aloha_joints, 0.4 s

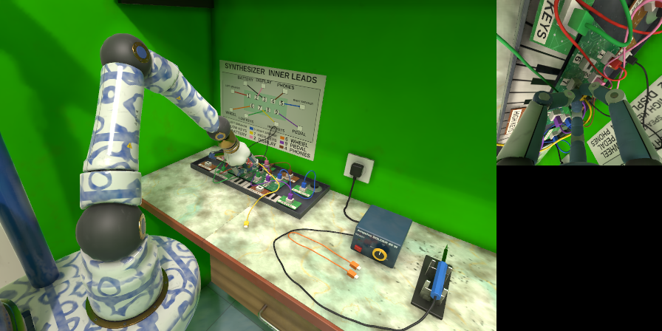R joints -56 35 -38 112 66 8 -42, 594 207 929, 59 9 -80, 79 12 60, 3, tips 0 -4 142, 12 2 145, -12 2 145. Torso joints 523. Base. Camera -34 -445 1427, 61 63 -47, 73 -68 3
[-0.973, 0.607, -0.658, 1.956, 1.157, 0.145, -0.733, 0.02, 0.000, -0.004, 0.142, 0.012, 0.002, 0.145, -0.012, 0.002, 0.145, 0.523, 0.000, 0.000, 0.000]

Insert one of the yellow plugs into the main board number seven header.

[-0.929, 0.611, -0.603, 1.954, 1.178, 0.118, -0.763, 0.00, 0.000, 0.000, 0.140, -0.007, -0.004, 0.135, 0.006, -0.003, 0.135, 0.523, 0.000, 0.000, 0.000]
